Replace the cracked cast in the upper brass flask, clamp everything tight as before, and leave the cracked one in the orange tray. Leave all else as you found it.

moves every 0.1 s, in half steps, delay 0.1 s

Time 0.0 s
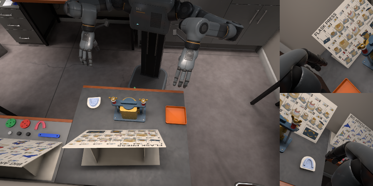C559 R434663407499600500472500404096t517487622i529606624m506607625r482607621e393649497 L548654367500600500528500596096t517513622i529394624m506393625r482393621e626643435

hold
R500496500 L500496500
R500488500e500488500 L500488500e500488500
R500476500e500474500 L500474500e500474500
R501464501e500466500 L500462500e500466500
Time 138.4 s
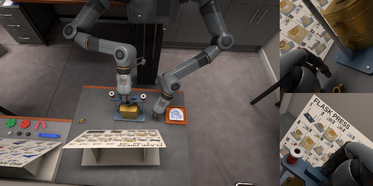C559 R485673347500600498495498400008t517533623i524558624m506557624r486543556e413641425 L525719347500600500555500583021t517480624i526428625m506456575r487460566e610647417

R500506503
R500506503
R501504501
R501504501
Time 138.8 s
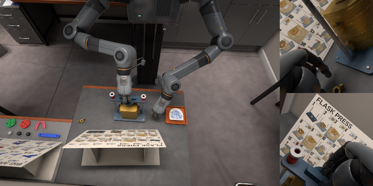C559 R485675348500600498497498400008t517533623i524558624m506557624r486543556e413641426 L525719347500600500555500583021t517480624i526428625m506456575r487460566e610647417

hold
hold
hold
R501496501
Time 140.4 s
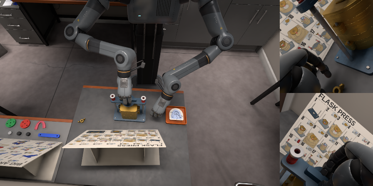C559 R485680348500600498497498400008t517533623i524558624m506557624r486543556e413643427 L525719347500600500555500583021t517480624i526428625m506456575r487460566e610647417

R501506501
R501504501
R500504503
R500504503
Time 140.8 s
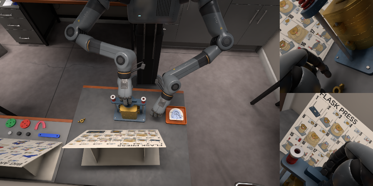C559 R485682348500600498497498400008t517533623i524558624m506557624r486543556e413644428 L525719347500600500555500583021t517480624i526428625m506456575r487460566e610647417

R501506501
R501506501
R500506503
R500504503
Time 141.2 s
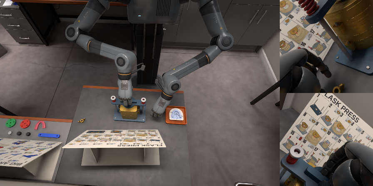C559 R485684348500600498497498400008t517533623i524558624m506557624r486543556e414644428 L525719347500600500555500583021t517480624i526428625m506456575r487460566e610647417

R501504501
R501502501
hold
hold
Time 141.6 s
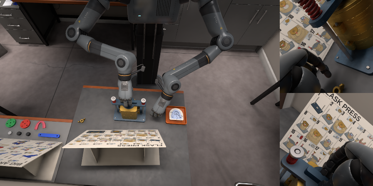C559 R485686348500600498497498400008t517533623i524558624m506557624r486543556e414645429 L525719347500600500555500583021t517480624i526428625m506456575r487460566e610647417

hold
R500496503500500497500
R499502501
R499504501
R501504501
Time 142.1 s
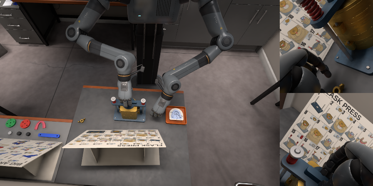C559 R485687348501600498497498400008t517533623i524558624m506557624r486543556e414645429 L525719347500600500555500583021t517480624i526428625m506456575r487460566e610647417

R501504501
R501506501
R500502503
R500494503
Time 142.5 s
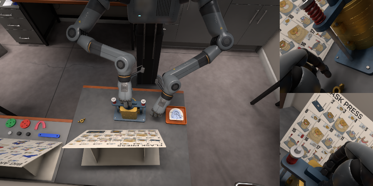C559 R485689348501600498497498400008t517533623i524558624m506557624r486543556e414646430 L525719347500600500555500583021t517480624i526428625m506456575r487460566e610647417

hold
hold
hold
hold
hold
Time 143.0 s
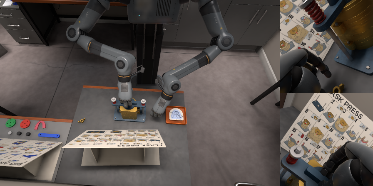C559 R485689348501600498497498400008t517533623i524558624m506557624r486543556e414646430 L525719347500600500555500583021t517480624i526428625m506456575r487460566e610647417

R501498501t502516494i499492497m500491496
Rt500504499i500498499m500498499
R500496503t500499500i500501500m500501500
R500494503t500499500i500501500m500501500
R500490500t500498500i500502500m500502500
R500484500t500498500i500502500
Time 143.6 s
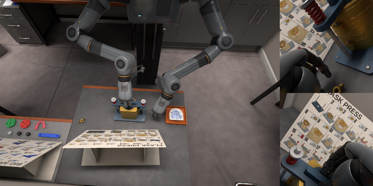C559 R485687348501600498497498400013t517531623i525560624m506560625r486543556e414646430 L525719347500600500555500583021t517480624i526428625m506456575r487460566e610647417

R499474501t500493500i501507500m500508499r500499502
R499468501t500490500i501511500m500512499r500498506
R500470500t500493500m500510500r500498508
R500478500r500498506
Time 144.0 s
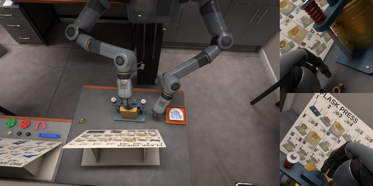C559 R485682348501600498497498400028t517524623i525568624m506568624r487541560e413645429 L525719347500600500555500583021t517480624i526428625m506456575r487460566e610647417

Rr500500505
R500496500m500501500r500500503
hold
hold
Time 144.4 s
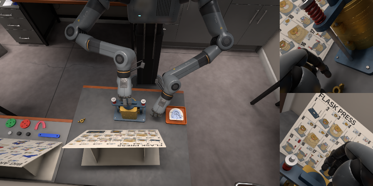C559 R485680348501600498497498400034t517522623i526572624m506572625r487540566e413644428 L525719347500600500555500583021t517480624i526428625m506456575r487460566e610647417

hold
hold
R500500500
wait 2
R500500500t500499501i500502501m500499500
Rt500492502i501510502m500492496
Rt500480502i502520502m500476478
R500500500t501472499i503528499m500475463
Rt501475497m500483461
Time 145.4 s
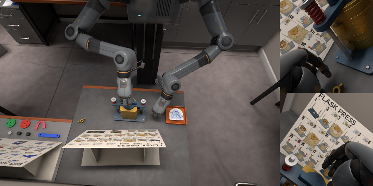C559 R485680348501600498497498400041t516514625i527582627m506562619r487540567e413644428 L525719347500600500555500583021t517480624i526428625m506456575r487460566e610647417

Rt500483496i501514497m500494475
Rt500491498m500498486
hold
Rm500499496
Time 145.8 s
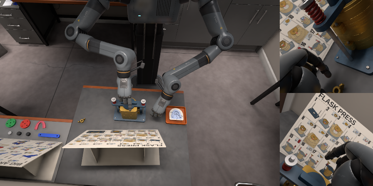C559 R485680348501600498497498400069t517489622i529604624m506544579r487540567e413644428 L525719347500600500555500583021t517480624i526428625m506456575r487460566e610647417

Rm500500498
hold
R493500501500498500500t500505501i499490501
R477500503500494500500t500511502i499485501
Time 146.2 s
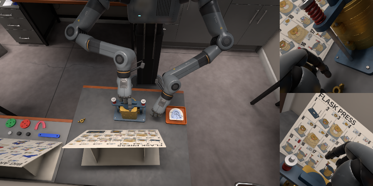C559 R485680348501600498497498400071t517487622i529605624m506544575r487540567e413644428 L525719347500600500555500583021t517480624i526428625m506456575r487460566e610647417

R455500505500490500500i499486501
R429500508500488500500t500512501i499488500
R409500507500484500500t500512500i499488500e440444556
R399500509501480499500t500511500i499489500
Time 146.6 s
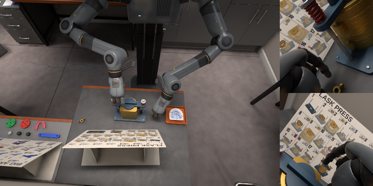C559 R473680349501600498505498400049t517500624i527587625m506544575r487540567e406640435 L525719347500600500555500583021t517480624i526428625m506456575r487460566e610647417

R397502509503480500500t500510500i499488500
R395504507501480501500t500510500i500495500
R398512502500482500500t500509500i500495500
R403526492500482500500t500508500i500497500
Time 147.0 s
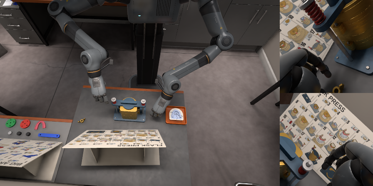C559 R450681350500600499521499402030t517513624i526575625m506544575r487540567e395624447 L525719347500600500555500583021t517480624i526428625m506456575r487460566e610647417

R410542482500482500500t500499500i500495500
R418556474501484501500t500508498i499487497m500500498r500500498
R427564468501488501500t500503500i500500499m500500501r500500501
R434570464500488500500t500507499i500496499m500500499r500500499
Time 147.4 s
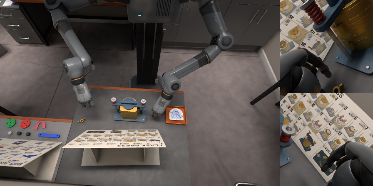C559 R431691346500600500533500405019t517519623i525566624m506544574r487540566e393617450 L525719347500600500555500583021t517480624i526428625m506456575r487460566e610647417

R438572462500488500500t500500501i501507502m500500501r500500501
R438572462500488500500
R441570465500488503500
R447564468500488503500t500499500
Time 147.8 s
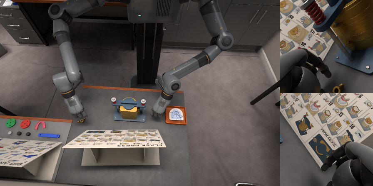C559 R417706338501600500541500409020t517521624i526571625m506544575r487540566e396625443 L525719347500600500555500583021t517480624i526428625m506456575r487460566e610647417

R461554477499492501500
R479540487499496501500
R492526497
R500510500
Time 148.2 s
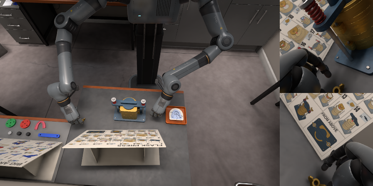C559 R410718333500600500545500411021t517520624i526572625m506544575r487540567e403634435 L525719347500600500555500583021t517480624i526428625m506456575r487460566e610647417

hold
hold
hold
R500502500500504500500t500506500i500493500 L501504501500496500500t500495500i499506500
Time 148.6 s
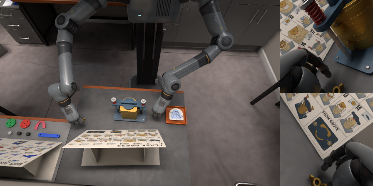C559 R410718334500600500545500411021t517520624i526572625m506544575r487540567e403634435 L525719347500600500555500583021t517480624i526428625m506456575r487460566e610647417

R500506500500508500500 L503508503500492500500
R501516501500508500500i500493500 L504518504500490500500t500495500i499506500
R501524501500508500500t500505500i500493500 L504528504500490500500t500496500i499506500
R500528500t500504500i500493500 L504532501t500496500i499506500
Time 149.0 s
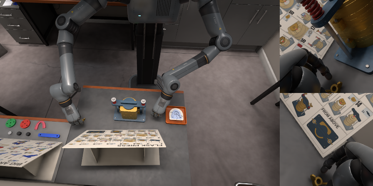C559 R410720334500600500541500409012t517526624i525565625m506544575r487540567e403635435 L525722347500600501550499586013t517475624i525434625m506456575r487460566e609649418

R500526500t500504500i500493500 L500528500t500496500i499506500
R500516500t500505500i500493499 L500516500t500496500
Rt500503499i499495498 Lt500496500i500500499
Rt501508498i500493497m500500498r500500498 L500500500500498500500t500497499i499505498m500500499
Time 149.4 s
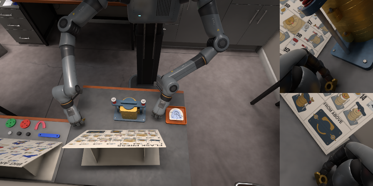C559 R410724333500600500539500408007t517528624i525559626m506544575r487540567e405637434 L525726348500600500549500587007t517471624i525439626m506456575r487460566e607651420

Rt501509497i499491496m500500497r500500497 Lt500494498i499509497m500500497r500500497
Rt501510498 Lt501494498i499510497
Rt501509498i499491497m500500497r500500497 L500500500i499507498m500500497r500500497
Rt502509498m500500497r500500497 Lt502496499i500504499m500500497r500500497
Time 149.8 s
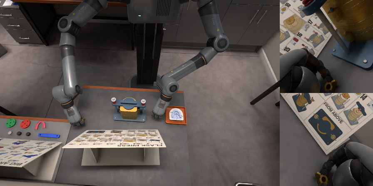C559 R410725334500600500539500408006t516529624i525559625m506544572r487540564e405637434 L525726348500600501548499588006t516471623i525441625m506456573r487460564e607652420

Lt502497499i500503499m500500497r500500497
Rm500500497r500500497 Lm500500497r500499498
hold
Rm500500497r500500497 L500500497
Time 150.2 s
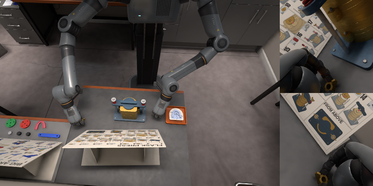C559 R410724334500600500539500408006t516529624i525559625m506544568r487540560e405637434 L525726348500600500548500588007t517471623i525441625m506456569r487459561e607652420

L500502497
Rm500500497r500501498
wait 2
Rt503509498m500501498r500501499
hold
